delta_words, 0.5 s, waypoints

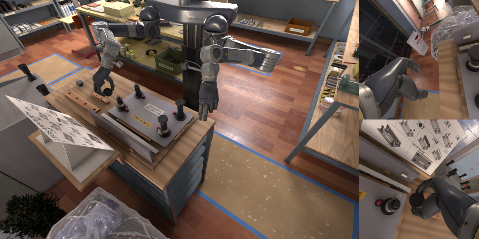R -423 594 753, -1 100 5, -73 3 -68, 41, tips 15 17 124, 24 74 125, 6 74 125, -10 43 56, -22 42 51. L 82 546 529, 0 100 0, 12 0 99, 59, tips 15 -10 124, 24 -83 126, 6 -84 125, -10 -41 66, -21 -39 59. Base. Camera 1605, -3 75 67, 100 4 0

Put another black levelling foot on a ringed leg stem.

R right 22 up 9 near 4 tipnear 11 ccw 11 tipright 14 close 15t501515497i499491498m501494498r500500500l501499500 L right 0 tipaway 0 open 1t500500500i500500500m500500500r500501500l500501500 B500500500
